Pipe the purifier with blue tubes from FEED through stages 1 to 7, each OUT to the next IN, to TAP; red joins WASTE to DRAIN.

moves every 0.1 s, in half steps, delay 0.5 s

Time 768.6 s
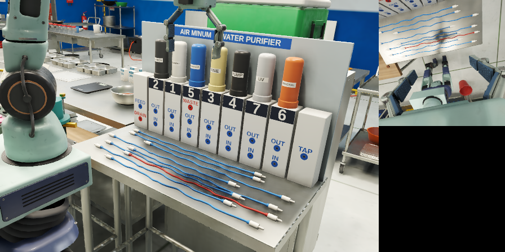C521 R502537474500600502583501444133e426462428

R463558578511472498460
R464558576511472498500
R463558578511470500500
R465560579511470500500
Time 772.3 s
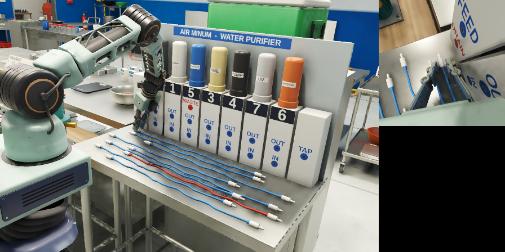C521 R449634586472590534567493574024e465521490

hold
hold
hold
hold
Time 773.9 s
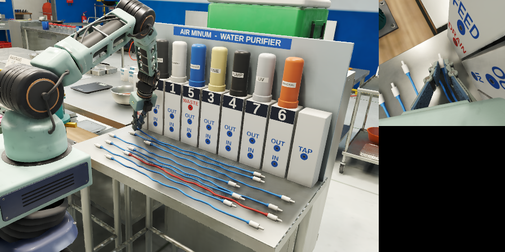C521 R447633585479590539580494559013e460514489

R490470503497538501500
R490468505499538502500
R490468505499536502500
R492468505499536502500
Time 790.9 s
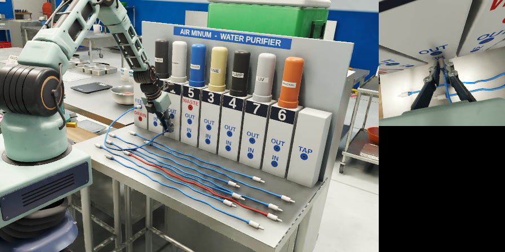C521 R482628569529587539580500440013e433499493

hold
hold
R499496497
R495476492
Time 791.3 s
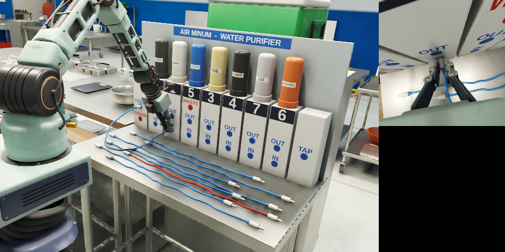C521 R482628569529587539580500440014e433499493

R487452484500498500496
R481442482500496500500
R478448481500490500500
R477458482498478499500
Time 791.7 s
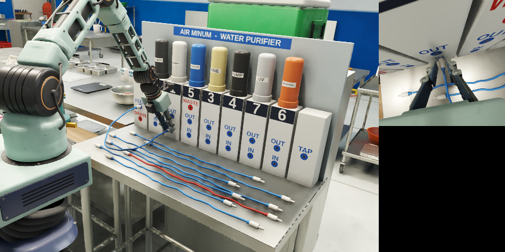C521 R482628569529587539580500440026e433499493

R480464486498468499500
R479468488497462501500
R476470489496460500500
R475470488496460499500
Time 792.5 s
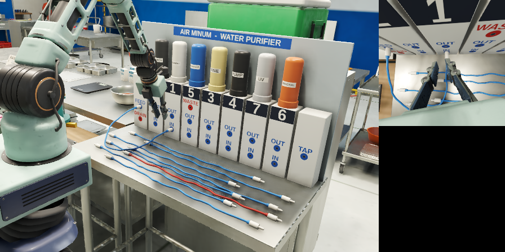C521 R474610563518588545593499463022e438484477

R473486509497462501500
R473492513497460501500
R476496518499460502500
R474500522499460502500
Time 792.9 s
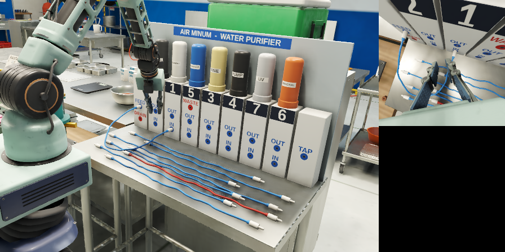C521 R469604561505588546600498493022e449482467

R473502526497462501500
R473506530498462499500
R472508532498462499500
R472508532498460499500
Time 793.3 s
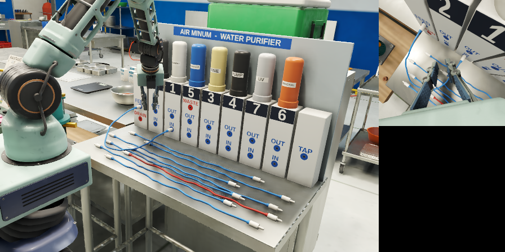C521 R463602563492589544598498522022e459484463

R472506532497460501500
R469506529497462501500
R469510524498464499500
R474530518500472500500
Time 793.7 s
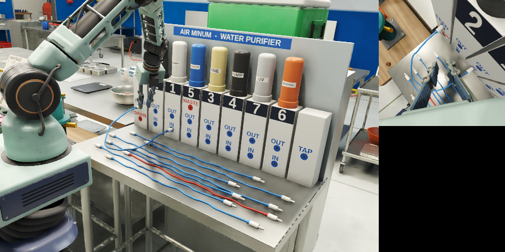C521 R457602569480590539587498549023e467492465

R481556510500480500500
R490582505500490500500
R497592503
R502582501
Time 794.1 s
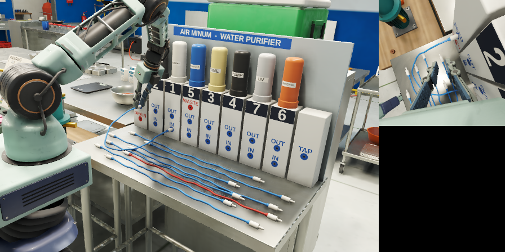C521 R451604576469590529569500572022e471503473

R500558500
R501530498
R501512498
hold
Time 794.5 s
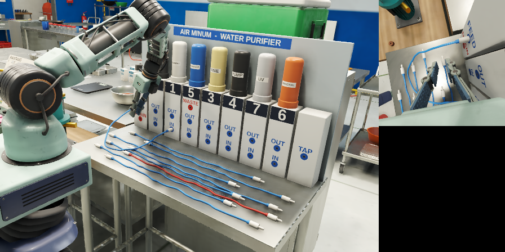C521 R447617578466591524559500581022e472514480

hold
R497514501
R495530502502500501500
R492536503
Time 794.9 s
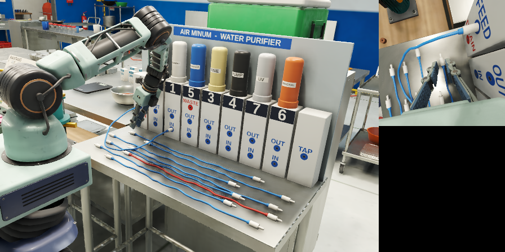C521 R447628578466591525559500581022e473521483

R495530502501502503500
R495524502
R497520501500500500500
R497514501
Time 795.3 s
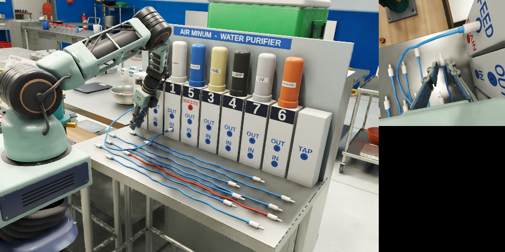C521 R447630578466591525559500581022e473522483

hold
hold
R499500502500500500477
hold
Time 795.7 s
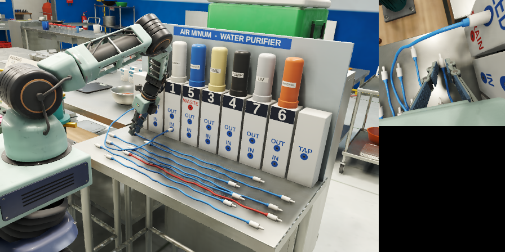C521 R446636578465590526560500580023e474526485

hold
hold
hold
hold
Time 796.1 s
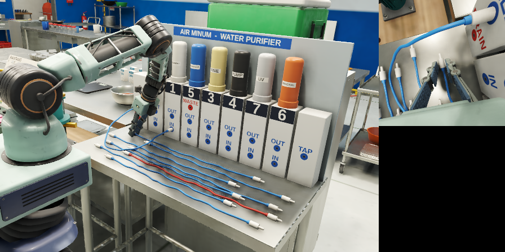C521 R446637578465590526560500580023e474527485

hold
hold
R501494498500510500500
R501486498500522500500
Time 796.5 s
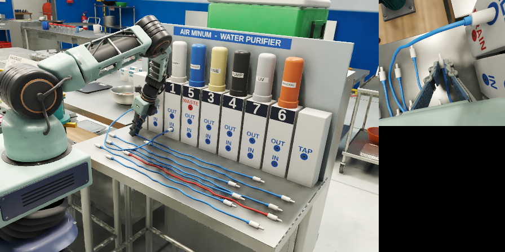C521 R446637578465590526560500580013e473527486

R499478497500530500500
R496474499500534500500
R497472497500536500500
R497472497498536499500
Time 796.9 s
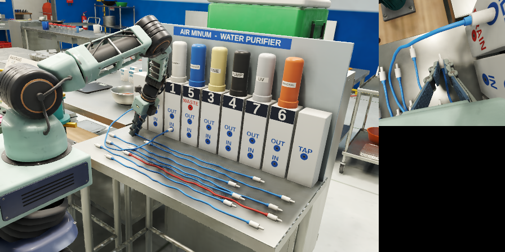C521 R446637578465590526560500580013e473527486

R499474497498536499500
R499474497498536499500
R500474496500536500500
R502474494500538500500
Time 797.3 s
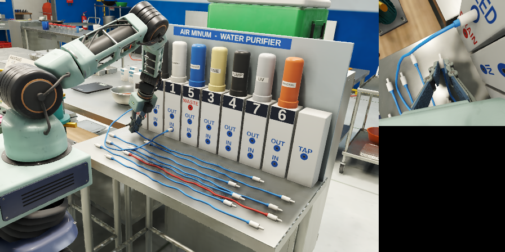C521 R445632578472590534577500564013e471518484

R505476493500538500500
R505476493498538499500
R507476492498536499500
R507476492498536499500
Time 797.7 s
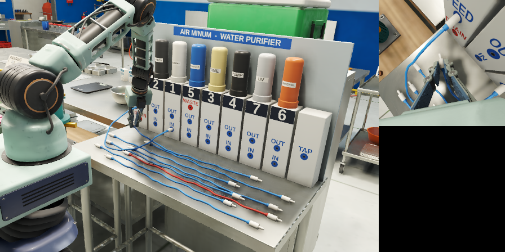C521 R445627577482590539591500541013e462506484

R509478493500538500500
R511480494500538500500
R513484494498538499500
R515488495499536497500
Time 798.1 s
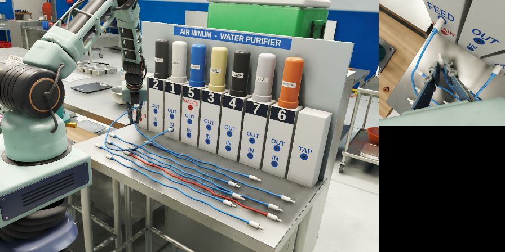C521 R446622576494590542599501514013e450497484

R518492498501536498500
R519496501500538500500
R520502504498538499500
R520506504498536499500
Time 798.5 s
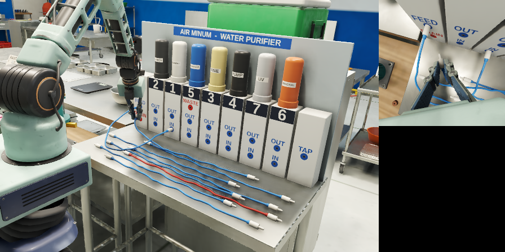C521 R448617574505591542599501486013e437490484

R519508505500534500500
R519512507501528498500
R519524512501516498500
R519536516
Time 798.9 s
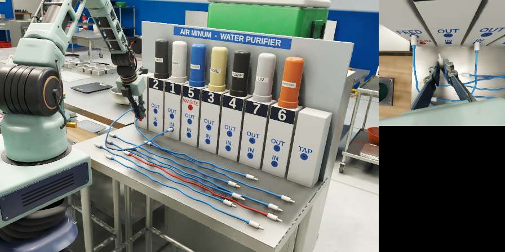C521 R452616574517591539591501459013e424489486

R519542518
R513538516
R507522509
R503506503500500500500
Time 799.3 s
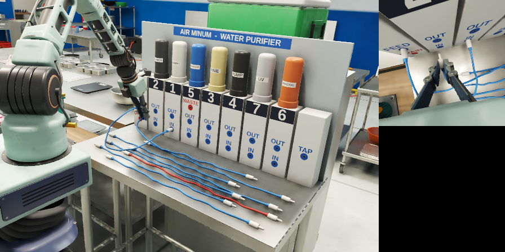C521 R456618575526591534580500440013e415494491

hold
hold
R503506503
R504510506
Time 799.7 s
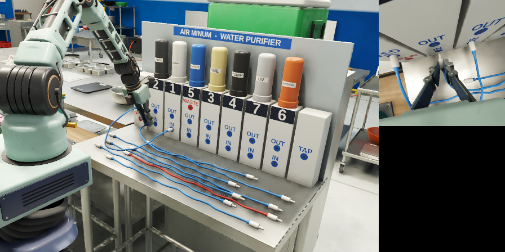C521 R460626579526591533579500439013e417501496

R506510507
R504504506
R504502506
R503502503
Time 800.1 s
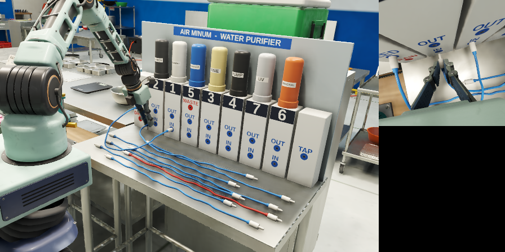C521 R460626579526591533579500439013e417502497

R504502506
R504498506502500501500
R506498507
R507498509503500499500
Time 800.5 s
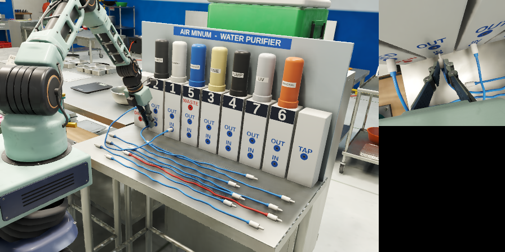C521 R461628581526591533579500439013e418504498

R509498510
R509498510
R509498510
hold
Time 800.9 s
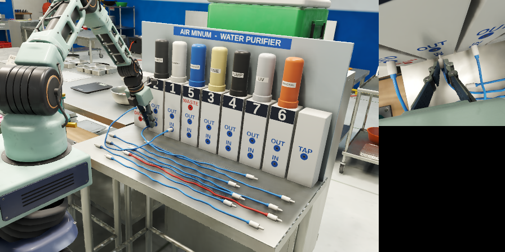C521 R462628581526591534579500439013e419504499

hold
R511496511503502497500
R517494517506502496500
R524492522
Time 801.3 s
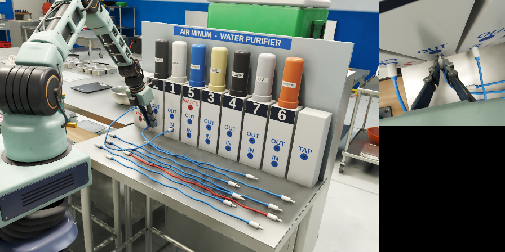C521 R463628582526591534579500439013e420505499

R528490528508500495500
R531490531
R531488529511502494500
R533488530
R531488529
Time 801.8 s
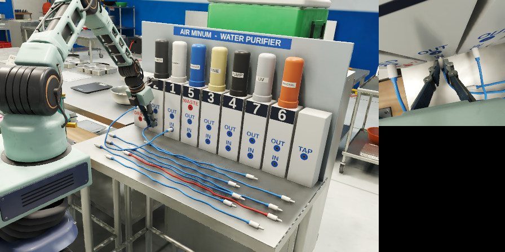C521 R463628583526590534579500439013e420506499

R524492522507500494500
R516494515503500497500
R506498507501500498500
R501500498500500500500
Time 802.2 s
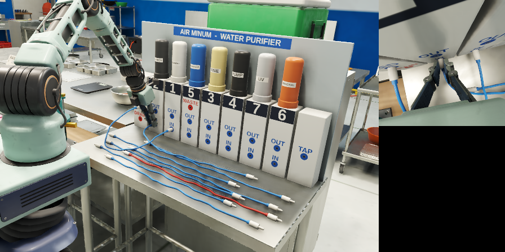C521 R464628584526590534579500439013e421507500

R499500497
hold
hold
R501500498498500499513
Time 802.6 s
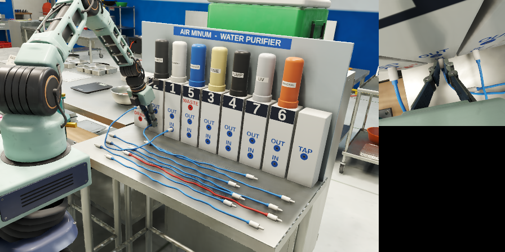C521 R464628584526590534579500439013e421506500

R501496498
R496476494500500500500
R491452486
R490436475500504500496
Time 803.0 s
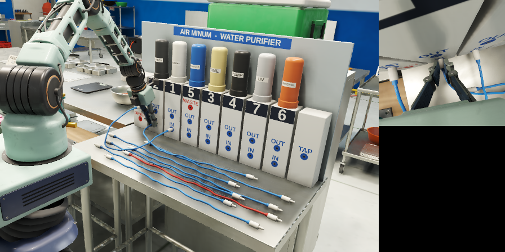C521 R464628584526591534579501439013e421506499

R495434464500508500500
R506436446500518500500
R516438427500528500500
R525442420497532501500
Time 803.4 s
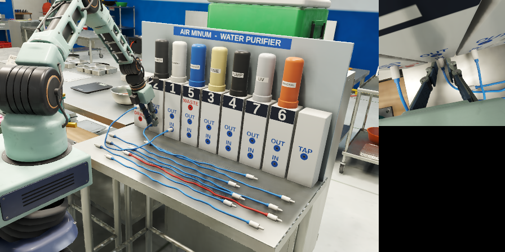C521 R463625583526591534579500439026e420504499

R536450418497534501500
R553464418498536499500
R564478424498534499500
R576492431498534499500
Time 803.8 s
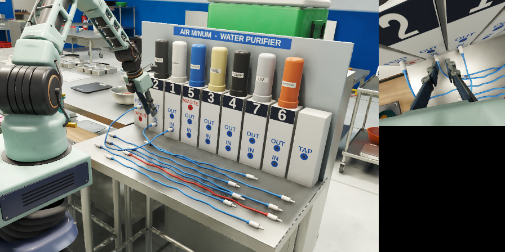C521 R463611573529590532573500432022e416493490

R584502438500534500500
R588506440500534500500
R587506442498532499500
R588504440498532499500
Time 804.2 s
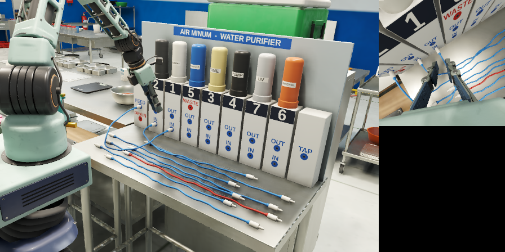C521 R472601555536590523554500416022e411483481

R588506440500532500500
R588506440500532500500
R586506439500530500500
R585506441500530500500
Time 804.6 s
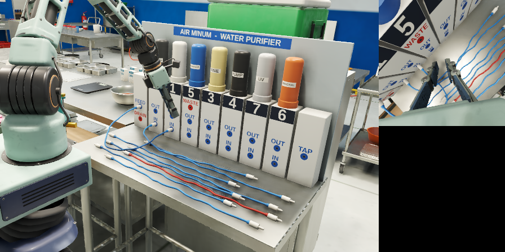C521 R490601542540591514531501405022e415483481

R587504442501532498500
R590506439498532499500
R590506440498532499500
R588510440501532498500
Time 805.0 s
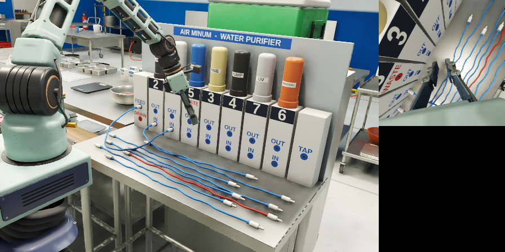C521 R510602529542591503508500400022e423486483

R583518442501532498500
R577536444500534500500
R568558451500534500500
R555574459501532498500
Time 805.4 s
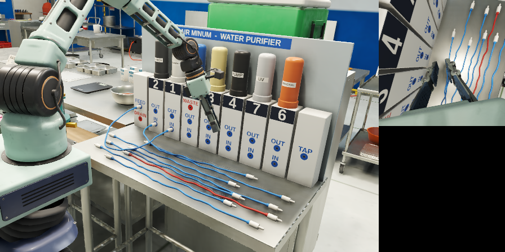C521 R529604516541591493484500401022e433491486

R541578467501528498500
R525568480501516498500
R511554489501506498500
R503530499
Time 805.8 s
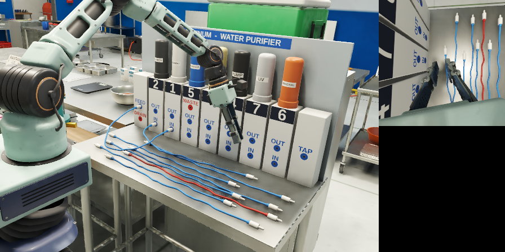C521 R546610503538591483460500409022e446500489

hold
hold
hold
R501516498
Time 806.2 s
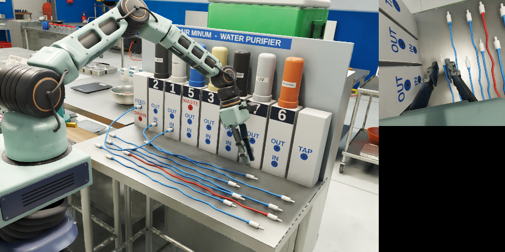C521 R554625497535591477445500417022e457515492

R501534496498500499500
R502538494
R503532497
R503524497
R503520499
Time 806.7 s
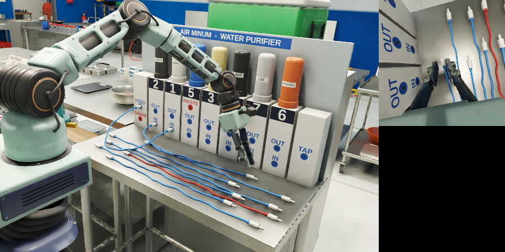C521 R554628497535591477445501417022e458517493

R503512499
hold
R500500500
R497500501500498500478
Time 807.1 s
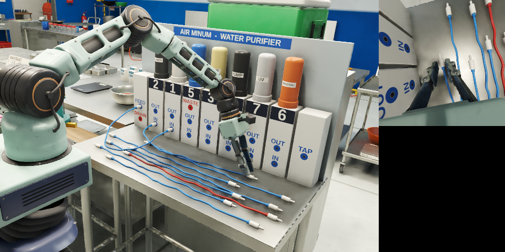C521 R554634496535590476444500417022e459522494

hold
R500500500500500500500
hold
hold
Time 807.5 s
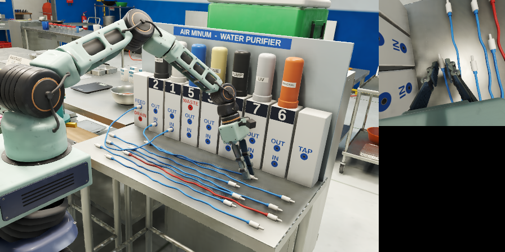C521 R555638496536590476444500417022e460524494

hold
hold
hold
hold
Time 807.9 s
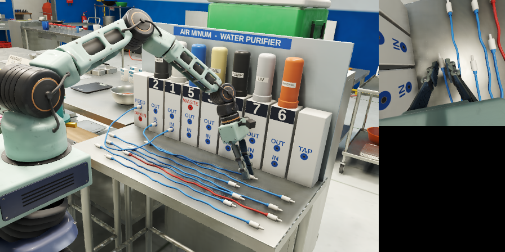C521 R555638496536590477445500416022e460523494

hold
hold
hold
R498470499500490500500
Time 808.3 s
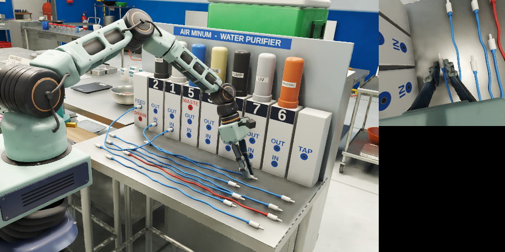C521 R555638496536590477445500417014e460524494

R493440502500478500500
R479418509500472500500
R466414517499468502500
R451414528499464502500
R438420534500464500500
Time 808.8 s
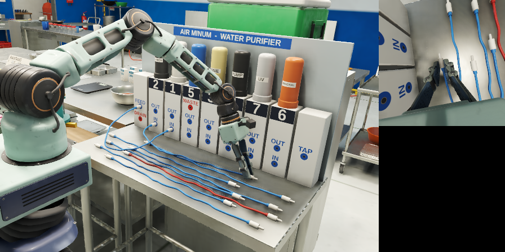C521 R555637496536590477446500416013e460524494

R429428539500464500500
R425436544497462501500
R423448549497462501500
R420460552499462502500
